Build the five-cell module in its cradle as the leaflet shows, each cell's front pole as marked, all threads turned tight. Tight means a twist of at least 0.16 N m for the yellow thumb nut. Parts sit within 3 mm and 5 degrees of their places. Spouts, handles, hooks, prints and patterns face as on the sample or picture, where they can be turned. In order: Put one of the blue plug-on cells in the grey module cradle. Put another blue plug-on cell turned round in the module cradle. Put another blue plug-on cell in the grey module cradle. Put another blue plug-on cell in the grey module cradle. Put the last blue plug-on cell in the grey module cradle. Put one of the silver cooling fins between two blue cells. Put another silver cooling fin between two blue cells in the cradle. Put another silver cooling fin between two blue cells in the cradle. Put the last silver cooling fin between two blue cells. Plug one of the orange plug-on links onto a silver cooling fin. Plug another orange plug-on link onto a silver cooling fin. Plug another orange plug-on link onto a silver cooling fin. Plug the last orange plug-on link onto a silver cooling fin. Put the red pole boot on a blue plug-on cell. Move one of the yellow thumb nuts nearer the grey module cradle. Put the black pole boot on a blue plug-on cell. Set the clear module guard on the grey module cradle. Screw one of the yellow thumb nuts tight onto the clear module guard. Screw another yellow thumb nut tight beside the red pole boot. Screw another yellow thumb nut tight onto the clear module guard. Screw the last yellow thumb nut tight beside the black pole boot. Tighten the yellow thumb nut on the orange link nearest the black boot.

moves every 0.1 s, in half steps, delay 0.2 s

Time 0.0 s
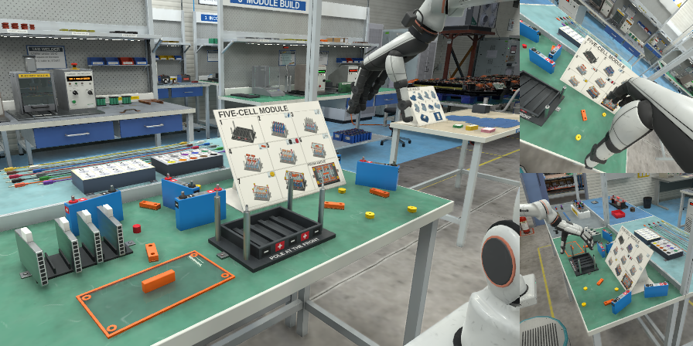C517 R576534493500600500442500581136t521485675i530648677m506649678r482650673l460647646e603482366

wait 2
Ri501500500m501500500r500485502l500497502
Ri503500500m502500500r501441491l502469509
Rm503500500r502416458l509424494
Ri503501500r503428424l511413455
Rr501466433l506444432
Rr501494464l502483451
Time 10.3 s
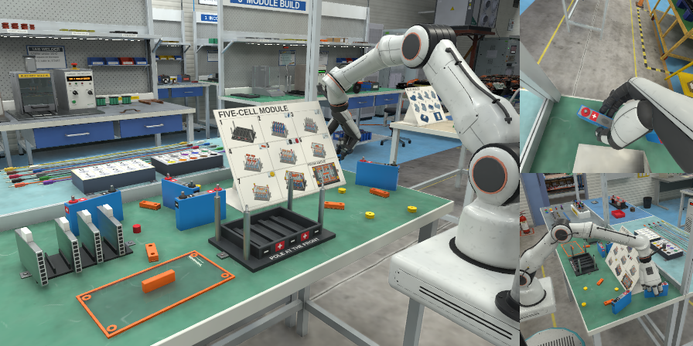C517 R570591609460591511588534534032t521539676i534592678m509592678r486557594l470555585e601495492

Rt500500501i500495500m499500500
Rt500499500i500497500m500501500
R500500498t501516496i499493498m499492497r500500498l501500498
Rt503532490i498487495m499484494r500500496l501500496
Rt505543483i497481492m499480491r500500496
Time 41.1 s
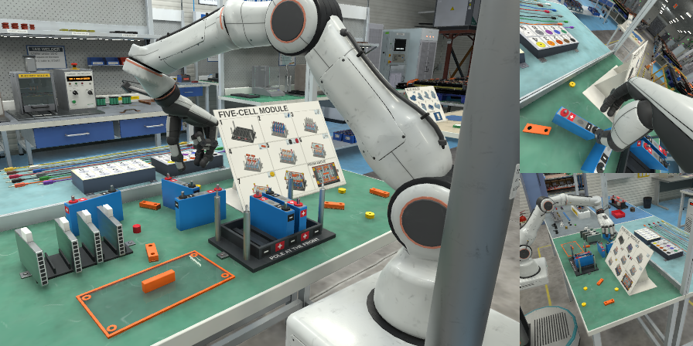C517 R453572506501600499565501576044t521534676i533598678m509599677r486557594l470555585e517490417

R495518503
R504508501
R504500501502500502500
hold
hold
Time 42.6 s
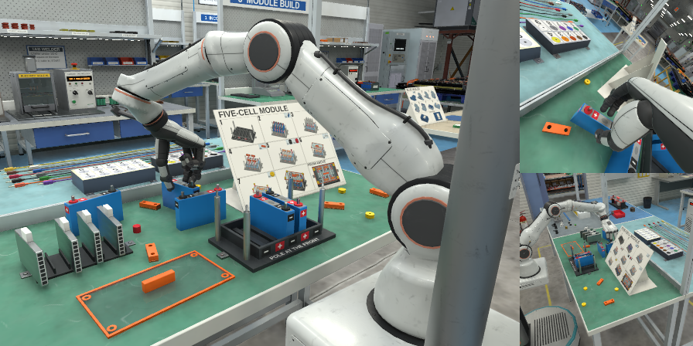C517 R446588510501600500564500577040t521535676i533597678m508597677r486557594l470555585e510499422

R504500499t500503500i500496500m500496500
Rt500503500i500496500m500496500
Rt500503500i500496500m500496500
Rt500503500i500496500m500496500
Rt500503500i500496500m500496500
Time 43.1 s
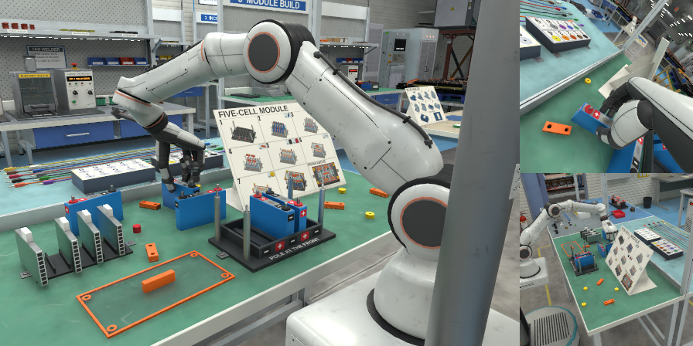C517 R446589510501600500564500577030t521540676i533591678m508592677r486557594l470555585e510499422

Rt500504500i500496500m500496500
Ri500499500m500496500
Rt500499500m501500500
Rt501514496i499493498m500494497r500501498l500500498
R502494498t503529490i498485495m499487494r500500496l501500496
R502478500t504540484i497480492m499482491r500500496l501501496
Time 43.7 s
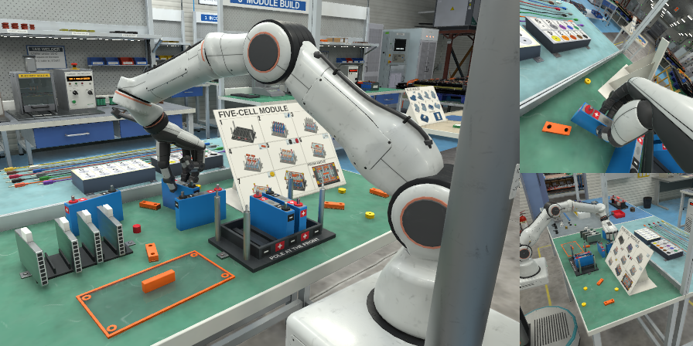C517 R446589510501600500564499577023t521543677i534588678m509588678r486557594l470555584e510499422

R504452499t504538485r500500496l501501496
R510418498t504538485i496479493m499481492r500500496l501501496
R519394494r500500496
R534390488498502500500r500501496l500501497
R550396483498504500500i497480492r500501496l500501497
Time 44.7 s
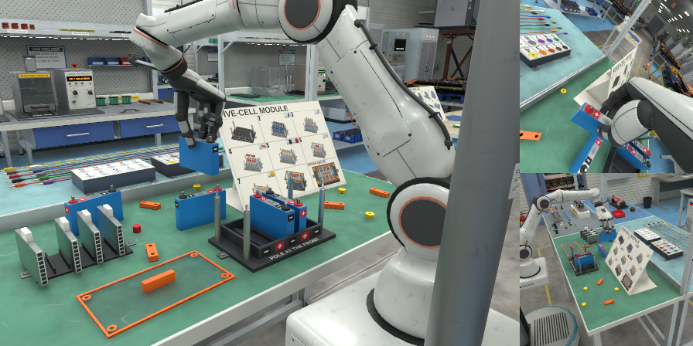C517 R463555504500600498567501574018t521546676i533586678m508586678r486558582l470558574e524483414

R599460464494508499500
R599460464493508497500
R599460464495506497500
R602464461495506497500
R604468461494508499500
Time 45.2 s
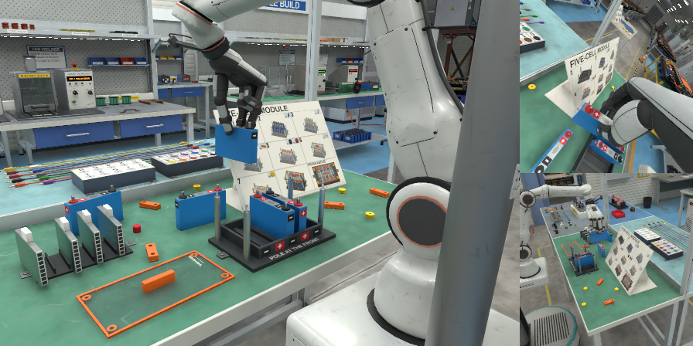C517 R489544494499600493571505570018t521546676i533586678m508586678r486560580l469559572e543470402

R603482463494508499500
R601502464493508497500
R589536466493506497500
R572564474495504497500
R549586481497504497500
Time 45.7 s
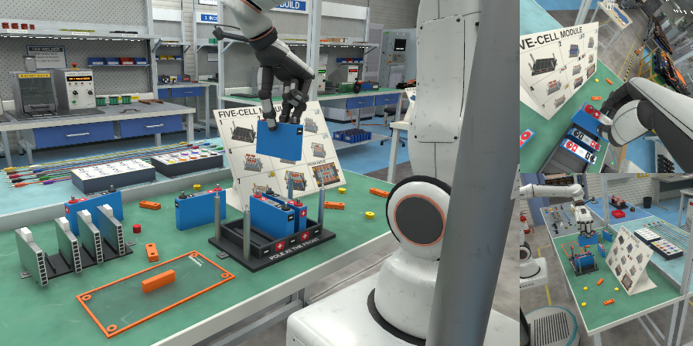C517 R516542484498599489576509565018t521546676i533586678m508586678r486560580l469559572e561465388

R530598489
R513596495
R503586497
R502564498
R502538500t504538484r499501499
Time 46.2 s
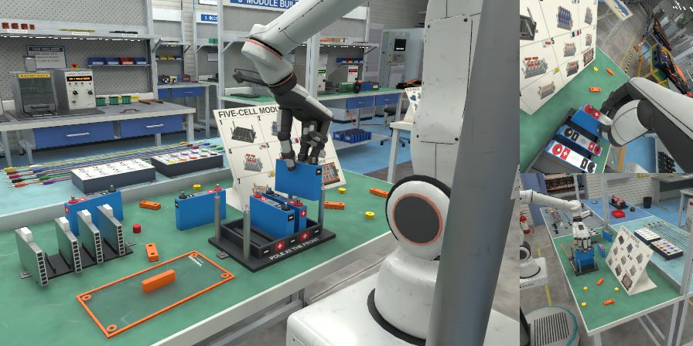C517 R526567480499599487577509563018t521546676i533586678m508586678r486560580l469559572e563465385

R502514500
hold
hold
hold
hold
R498500500498500500500
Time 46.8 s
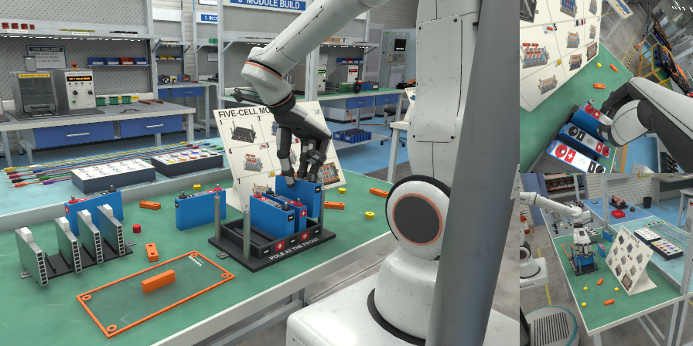C517 R526575480499599487577509563018t521546676i533586678m508586678r485561579l469560572e561465389

R496506499
R498508498498500500500
R500506500
R499508504
R497512505
R500514502502500502500
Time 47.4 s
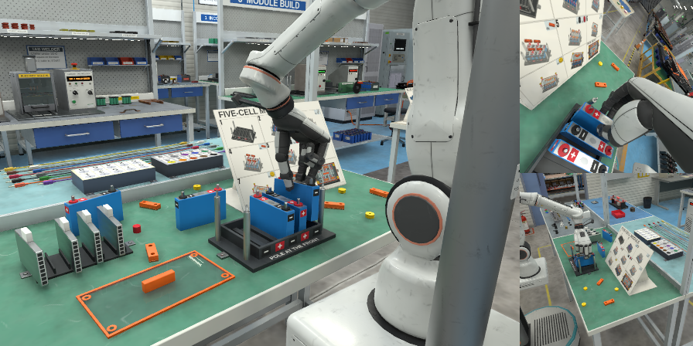C517 R525578480499599486577509563018t521546676i533586678m508586678r485561579l469560572e560465390

R503514495505500503500
R504514489511500504500
R503514485515500501500
R501514487512500499500
R500514492508500500500
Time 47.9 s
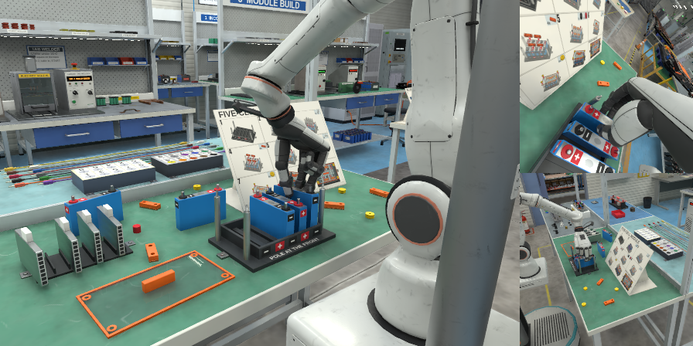C517 R525583480498600492577507563018t521546676i533586678m508586677r485561579l469560572e560465389

R499510496
hold
hold
R502502500t502529490i498485495m500486494
R504498501t501510497i499495498m500495498
R507498503t500499500i500501500m500501500
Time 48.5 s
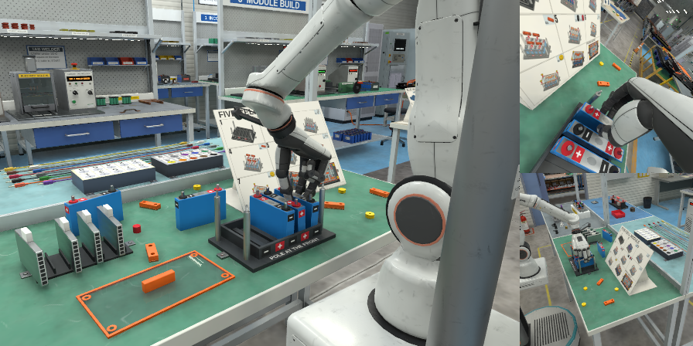C517 R525586479498600497577503564018t521546676i533586678m508586677r485561579l469560572e560465389

R507496505t500499500i500501500
Rt500499500i500502500m500502500
Rt500500499i500503500m500503500
Rt500499499i500505500m500505500r500499502l500499502
Ri500505500m500505500r501496504l500500504
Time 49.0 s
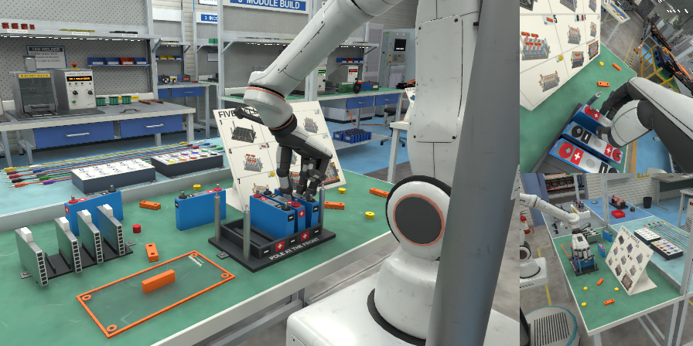C517 R525585479498600497577504564024t521541677i533587678m508587677r485561579l469560572e561465388

R502496500i501503500r500497509l500498505
R500480500i501502500m501502500r500499506l501497508
R496458499500498500500t501497500i501504500m501504500r500500504
R477438499500492500500t501493500i500506500m501507500r500500503l501500504
R455434500500482500500t500494501r500500503l501500502
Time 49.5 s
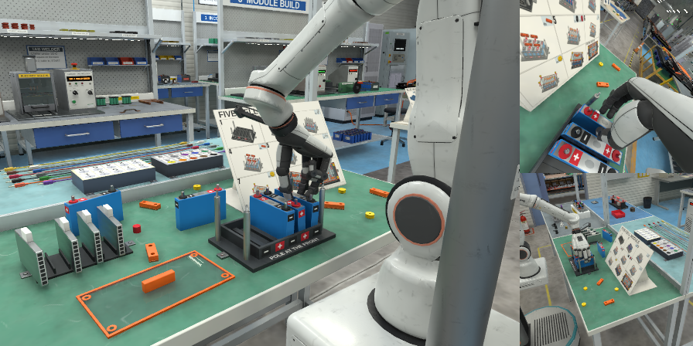C517 R525582480498600497577504564032t521540676i534593678m509593677r486557587l469556580e562465387

R431452501500472500500r500500503l501500502
R413478503498466500500i500501500r500500503
R408496502498464500500t500501500r500500503l500499502
R406500502500464500500
R406500500502464502500
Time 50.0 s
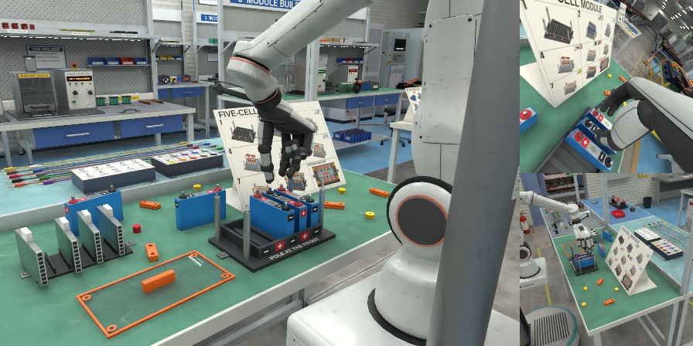C517 R511571480499600496563504577044t521533677i534598678m509599677r486557591l470556584e562465386

R406500500501462504500r500500501
R408502502501462504500l501500500
R406502502500462502500
R406502500500464502500
R406500500501464504500
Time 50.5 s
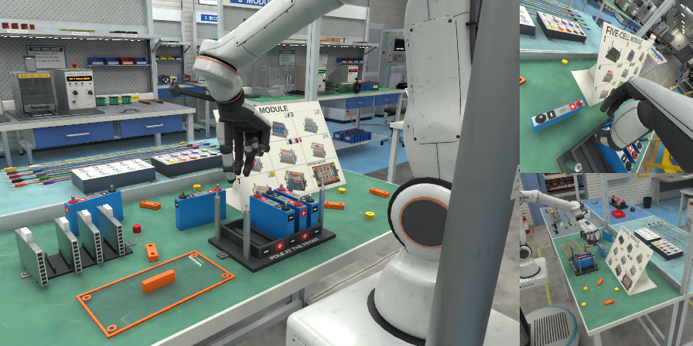C517 R485571480501600497533503594044t521534677i534599678m509599677r486557594l469555585e555466390

R408500502501462504500
R406500502501462504500
R406500502501464504500
R408500502501464504500
R408500502501462504500
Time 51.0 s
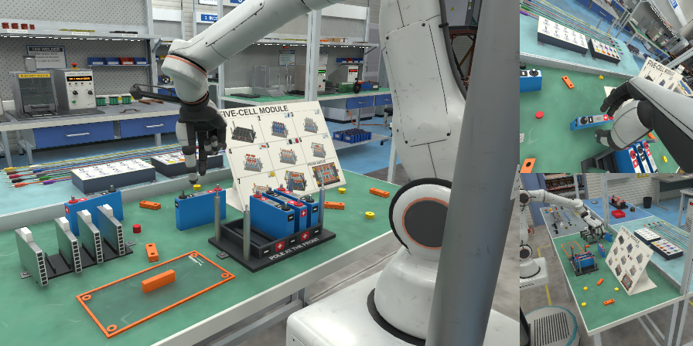C517 R459571480502600497498503600044t521534677i534599678m509599677r486557594l470555585e544469395

R408500502501464504500
R408500502501464504500
R408500502501462504500
R408500502501462506500
R406500502501464506500
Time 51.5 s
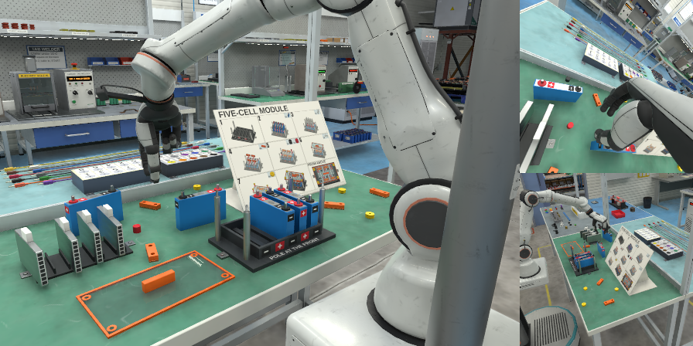C517 R433571481503600498464503593044t521534677i534599678m509599677r486557594l470555585e533474401

R408500502501464504500
R410502501501464504500
R416508502501466506500
R427514502501470506500
R453524502499482504500
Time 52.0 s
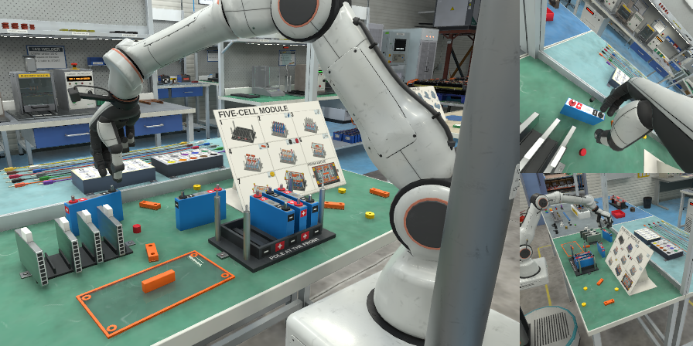C517 R407571481503600499434502575044t521534677i534599678m509599677r486557594l470555585e519484408

R482528502499492504500
R498518500
hold
hold
hold
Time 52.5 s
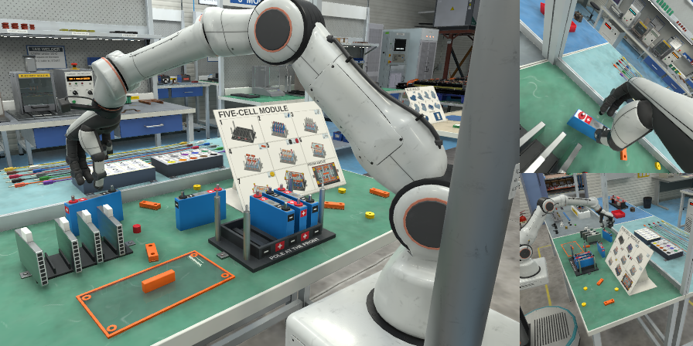C517 R396577481501600499423501564044t521534677i534599678m509600677r486557594l470555585e512491412

hold
hold
R504512499
R506528499500502500500
R506538499
R504538499
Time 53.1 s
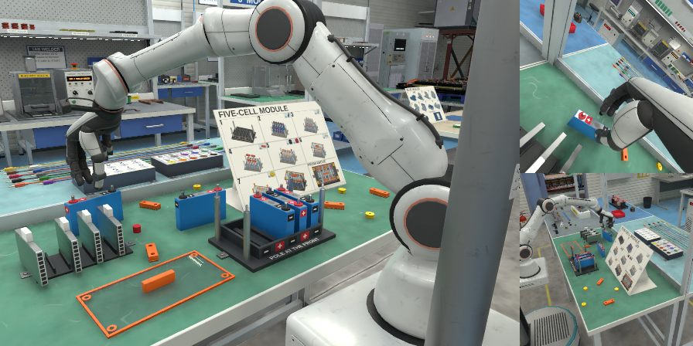C517 R396578481500600499424500564044t521534677i534599678m509600677r486557594l470555585e512491412

R504530499
R504522499t500503500i500498500m500498500
R502512500t500505500i500496500m500496500
R502510500t500505500
Rt500504500i500496500m500496500
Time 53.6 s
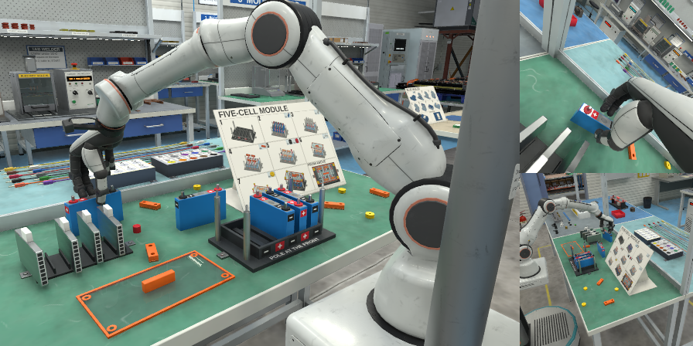C517 R396587481500600499424501565043t522534677i534598678m509599677r486557594l470555585e511493413

Rt500504500i500496500m500496500
Rt500504500i500496500m500496500
Rt500504500i500496500m500496500
Rt500504500i500496500m500496500
Rt499504500i500496500m500496500
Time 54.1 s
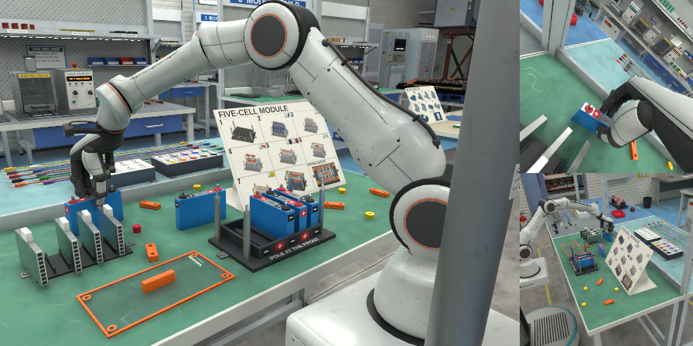C517 R396589481500600499424501565029t522542677i534592678m509593677r486557594l470555585e510493413

Rt499499500i500496500m500496500
Ri500501500m500496500
Rt501508498i499497499m500498499r500500499l500500499
Rt502526492i498490497m499492496r500500496l500501497
Rt504539485i497482494m499485493l501500496
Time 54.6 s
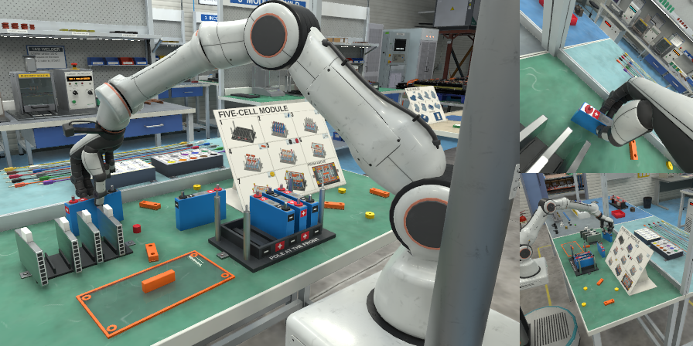C517 R396589481500600499424501565023t521543677i534588678m509587678r486557594l470555585e510493413

Rt504541483i497480493m499482492r500500496l501501496
Rr500500496l501501496
Rm499481491r500500496
Rr500501496l500501497
Rr500501496l500501497
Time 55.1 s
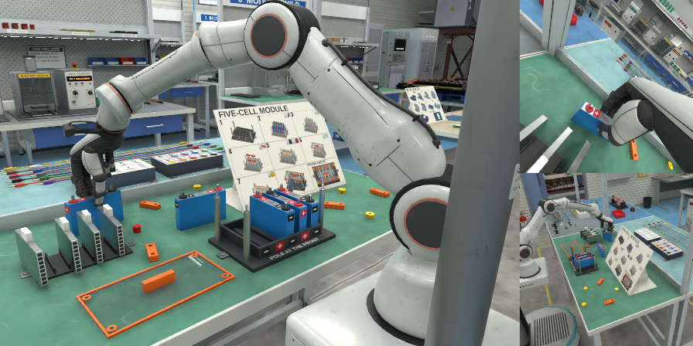C517 R396589481500600499424501565018t521547676i533587678m509588677r486557589l470556580e510493413

hold
R502494500t505538484r499501496l500501497
R504478499
R504456499r499501497l500501497
R508424500500498502500
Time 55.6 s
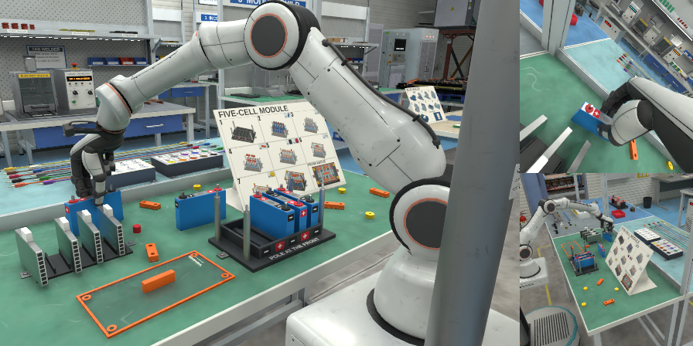C517 R396589481500600499424501565018t521547676i533587678m510588677r486558583l470558575e510493413

R518402498500494500500m498481491r500502498
R536394494500488498500
R551402489500482498500
R570422483500474498500
R584436480499468496500
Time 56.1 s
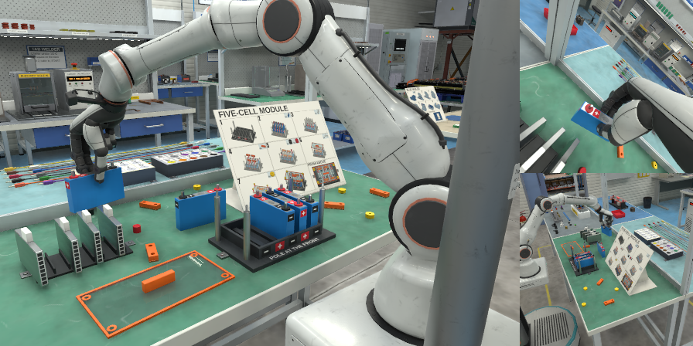C517 R402568480501600500420501560018t522547676i533587678m510587677r486560580l469559572e520484410

R592456480499466496500
R593470478499464496500
R597478477499464496500
R597478477499464496500
R597478477499464494500
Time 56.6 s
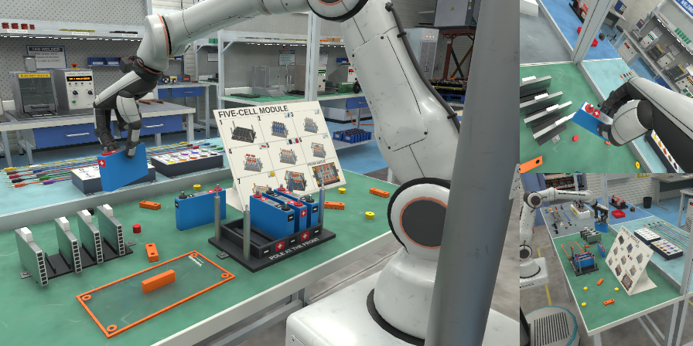C517 R422556475502600502407502536018t522547676i533587678m510587677r486560580l469559572e535474405

R597480475499464494500
R595480477499464494500
R595480477499464494500
R595480477499464496500
R595480475499464496500
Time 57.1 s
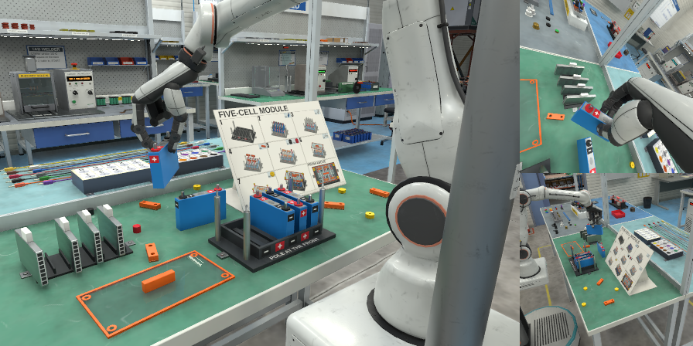C517 R448551469504600505400504503018t522547676i533587678m510587677r486560580l469559572e550468398

R597480475499464494500
R597482477501464494500
R597490477501464494500
R597498475499464494500
R593520476499466494500
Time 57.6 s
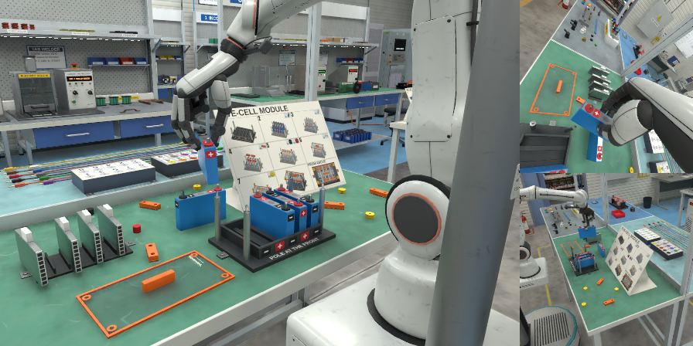C517 R473547464503600509405506469018t522547676i533587678m510587677r486560580l469559572e560465390

R587542479501468496500
R570566483499474496500
R550584487499482494500
R531592491499488494500
R515582495
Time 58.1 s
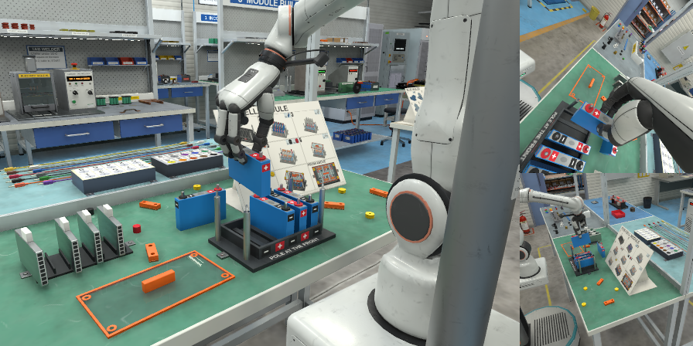C517 R496555458501599513419508442018t522547676i533587678m510587677r486560580l469559572e565465384

R505560497
R503536497500500500500
R502512498
R502500500
hold
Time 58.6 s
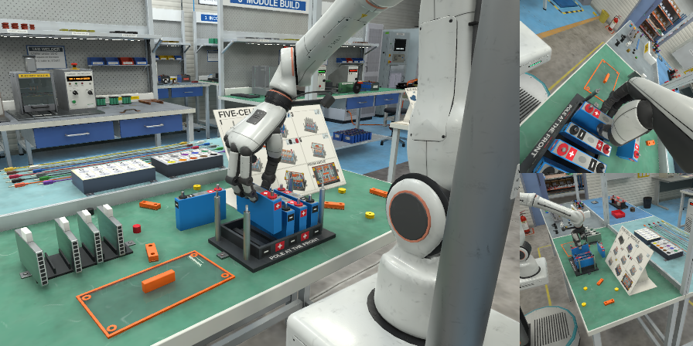C517 R501575457502599512422509438018t522547676i533587678m510587677r486560580l469559572e563465390

Rt504537485i497479492r500501499
hold
hold
R502504498500498502500
R502512498498496502500
R505516495
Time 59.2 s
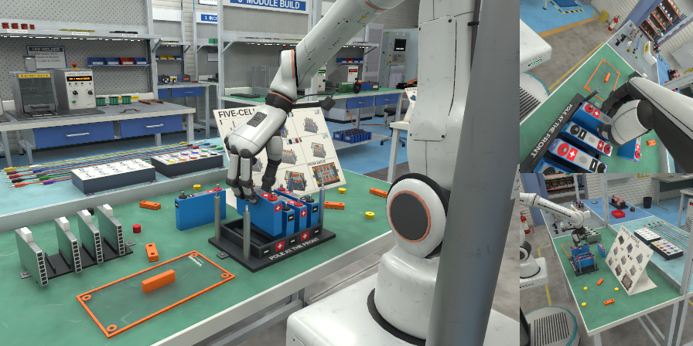C517 R501576457502599512422509438018t522547676i534587678m510587677r486561579l469559572e562465390

R507514492
R505516495
R500516502495500497500
R495518507492502493500
R493518508492502493500
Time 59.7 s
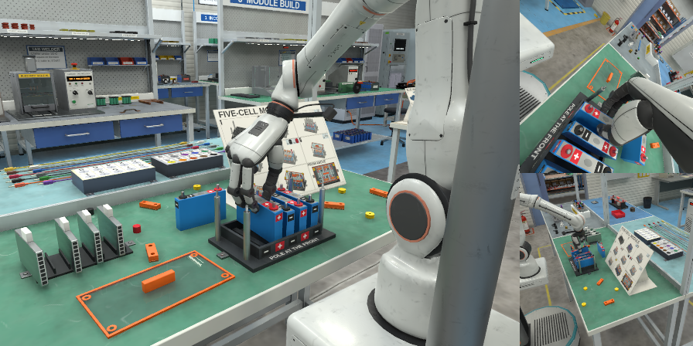C517 R501581457501599511423508436018t522547676i534587678m510587677r486561579l469559572e562465392

R494520510495500495500
R494524510495500497500
R498520509t503539484i497480493m498483493
hold
R502500500500500500500
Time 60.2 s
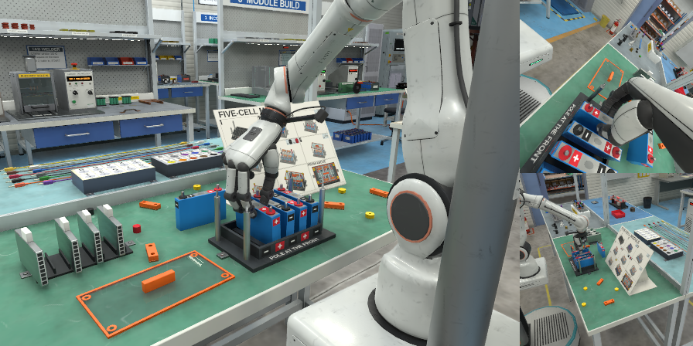C517 R500586458506600505423508436018t522548676i534588678m509588677r486561579l469559572e557467400

hold
R502502500t503530489i497485495m499486494
R500500498t501510497i499495498m500495498
R499498496t500499500i500501500m500501500
R497496495t500499500
R497496495t500499500i500502500m500502500
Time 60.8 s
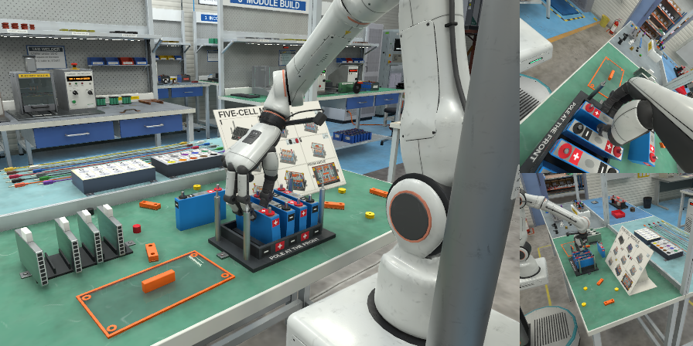C517 R500586458506600505423508437021t522547676i534589678m509589678r486561579l469559572e557467400

Rt500498500i500502500m500502500
Rt500497500i500504500m500504500
Rm500503500
Ri500501500m500501500
R502496500m500499500
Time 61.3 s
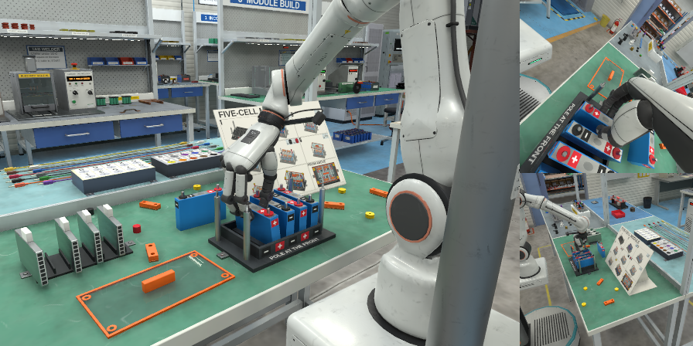C517 R499586457506600505423508436028t522543676i534592678m509592678r486561579l469559572e557467399

R502480500
R500460500500502500500t501495500i500502500m500502500r500499502l500499502
R495440505500508500500t500491500i500506500m500506500r500499505l500498505
R490432508500514502500m500506500r500496506l500498504
R483448514500524502500t499496500r500498508l501498507
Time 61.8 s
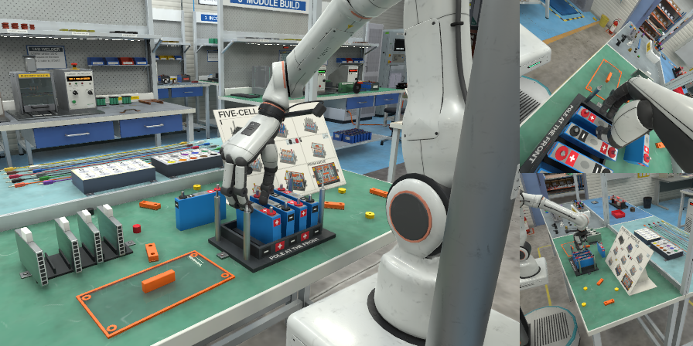C517 R499580457506600505422508438032t522540676i534594678m509593678r486560580l469558573e559467397

R480470519503532503500m500502500r500499504l501500505
R476488522503534503500r500500503l501500504
R476494522503536503500r500500503l501500502
R474496522503536503500r500499504l500500502
R474496522505534505500r500500503l500500502
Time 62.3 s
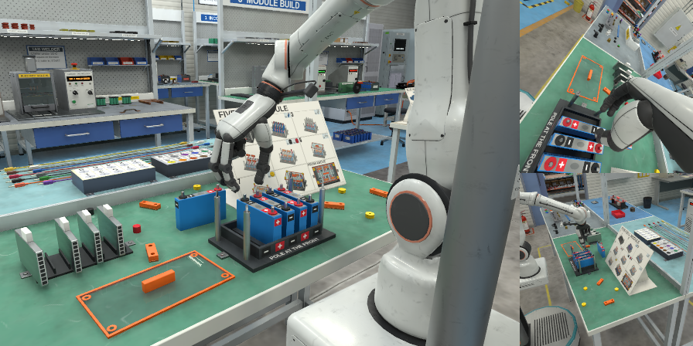C517 R493570462505600505409507460043t521534676i534599678m509599678r486557588l469557581e561465392

R474498522507534505500r500500503l500500502
R474496520505536503500
R474494520505536503500l501499501
R476496522507536505500
R474498522507536503500
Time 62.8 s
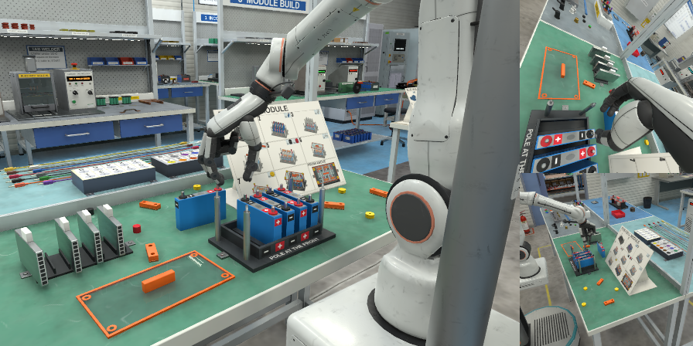C517 R485569469505600505400506493043t521534676i534599678m509599678r486557593l469556584e562465389

R476498522506534501500
R474496522507534503500
R474496520507536503500
R474496520506536501500
R472496522508534500500
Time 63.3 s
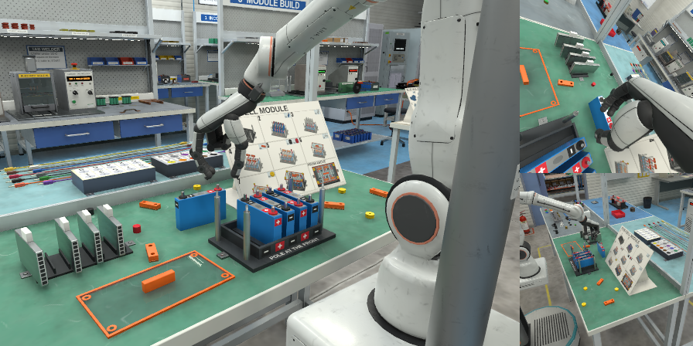C517 R478568475506600507404504527043t521534676i534599678m509599678r486557594l470555584e563465387

R474496522508534500500
R474496520506536501500
R474496520506534501500
R472496522506532499500
R472500522506534499500
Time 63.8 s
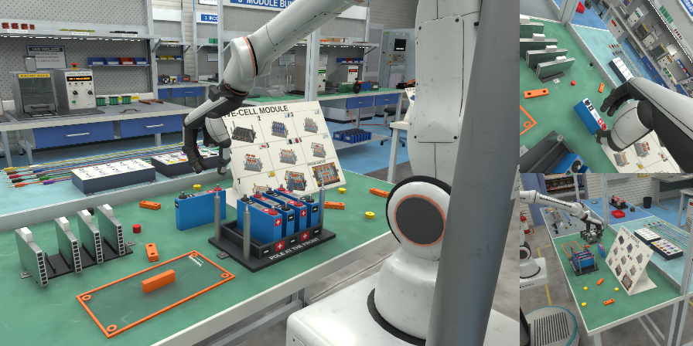C517 R471567481510599509418503558043t521534676i534599678m509599678r486557594l470555584e560465388

R474504522506534499500
R479524517506528499500
R484546512506520499500
R491550506504510499500
R498538502
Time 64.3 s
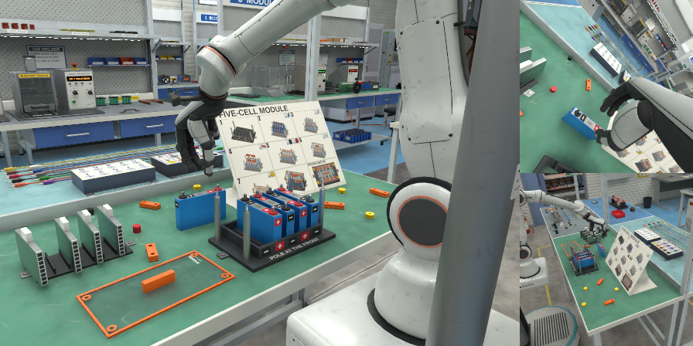C517 R464570486513599509439501579043t521534676i534599678m509599678r486557594l470555584e553467393

R504520499
R503506497
R502500498500500500500
hold
hold
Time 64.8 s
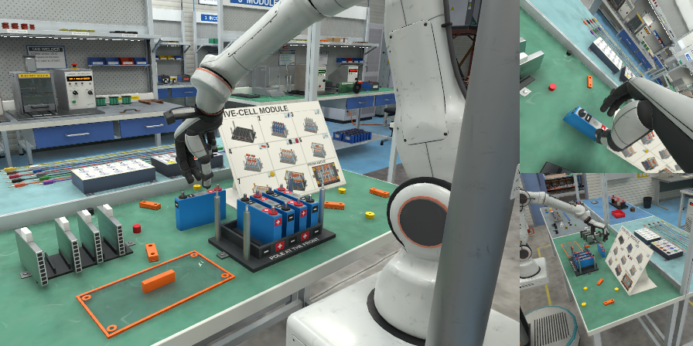C517 R463577487514599510441500581043t521534676i534599678m509599678r486557594l470555584e549468396

hold
R504512499
R504526499
R504536499
R502536500
R504530499
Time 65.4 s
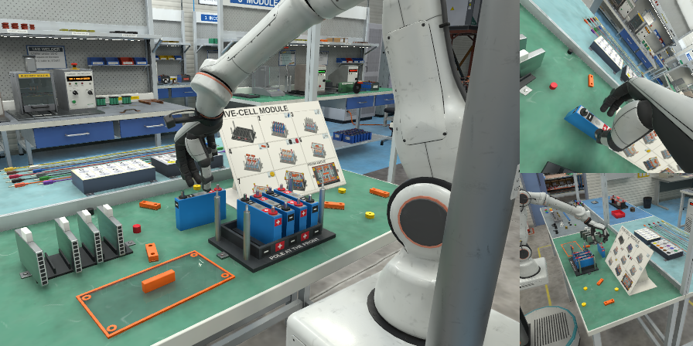C517 R463581487514599510441501581043t521534676i534599678m509599678r486557594l470555584e548468397

R504522499t500502500i500497500m500498500
R502516500t500504500i500495500m500495500
R502510500i500495500
Rt500503500i500495500m500495500
R502498500t500503500i500495500m500495500
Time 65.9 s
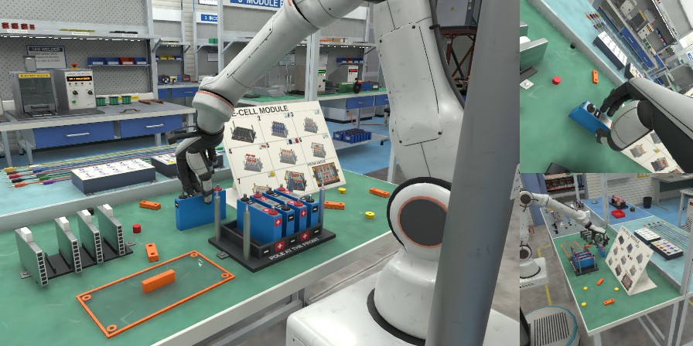C517 R463589487514599509441501581037t521537676i534595678m509596678r486557594l470555584e545470400

Ri500495500
Rt500503500i500495500m500495500
Rt500503500i500495500m500495500
Rt500503500i500499500
Rt500504500m500495500
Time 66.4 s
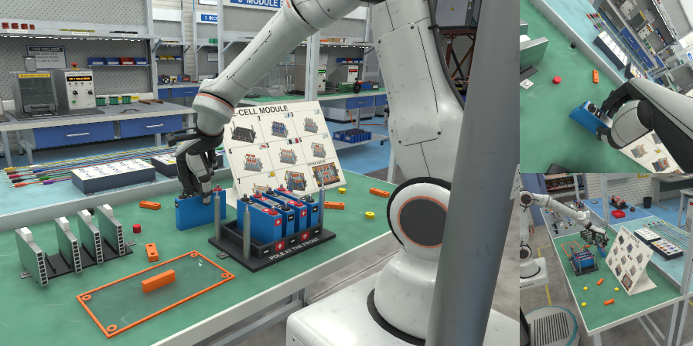C517 R463589487514599510441501581028t522540676i534589678m509590678r486557594l470555584e545470400

Rt500499500i500499500m501500500
Rt501513497i499491498m500493497r500500498l500500498
Rt502528490i497484494m499486493r500500496l500500496
Rt504540484i496479492m498481491r500500496l501500496
Rr500500496l501501496
